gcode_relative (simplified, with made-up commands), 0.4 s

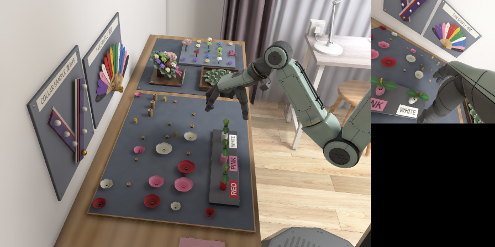R 514 3 139, 0 0 -100, 99 16 0, 109, tips 21 -9 149, 28 123 150, 8 115 151, -13 48 80. Base. Camera 204 868 809, 37 -68 -63, -86 -50 4

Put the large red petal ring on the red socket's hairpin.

G91 G1 X0.9 Y6.4 Z1.4 A0.0 B0.0 C0.0 S111.4
M100 (thumb) -0.3 3.1 0.3
M100 (index) 0.3 -4.9 0.3
M100 (middle) -0.2 -5.1 -0.1
